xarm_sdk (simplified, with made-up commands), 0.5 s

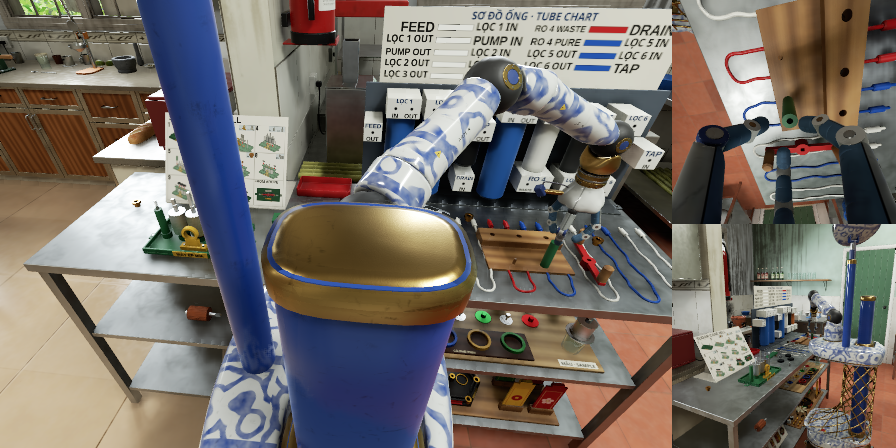R 379 -491 120, 0 -1 -100, 77 -64 0, 40, tips 0 -28 147, 24 14 147, -24 14 147. Base. Camera -346 3 649, 80 8 -59, 10 -99 0
arm.set_servo_cartesian([379.2, -490.7, 120.4, 180.0, 0.5, 50.1])
arm.set_gripper_position(238)
arm.move_thumb(0.0, -27.8, 146.5)
arm.move_index(24.2, 13.6, 146.8)
arm.move_middle(-24.5, 13.7, 147.0)
base.move(0.0, 0.0, 0.0)

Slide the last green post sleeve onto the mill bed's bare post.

arm.set_servo_cartesian([385.9, -489.0, 102.3, 179.9, 0.0, 49.7])
arm.move_index(24.3, 13.7, 146.8)
arm.move_middle(-24.6, 13.7, 146.9)
